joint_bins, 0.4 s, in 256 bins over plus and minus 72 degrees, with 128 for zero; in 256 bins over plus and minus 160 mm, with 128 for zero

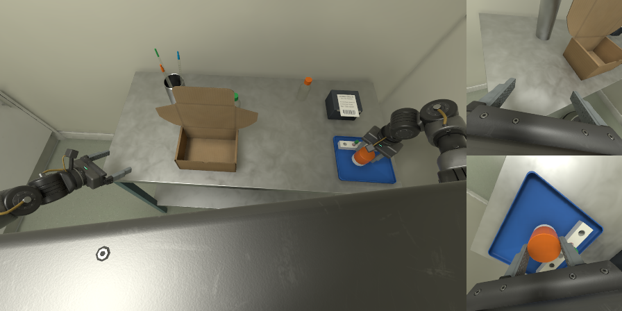R joints 17 44 -5 60 -78 -46 117, 410 -563 60, 0 -1 -100, 80 60 -1, 58. L joints 15 61 -61 86 -4 13 -130, 466 377 101, 59 -57 -58, -67 -74 5, 110. Torso joints 945. Base. Camera 109 -5 819, 42 -5 -91, -11 -99 0

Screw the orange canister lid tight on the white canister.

126 124 141 128 124 119 174 112 128 128 128 128 128 128 128 255 128 128 128 128
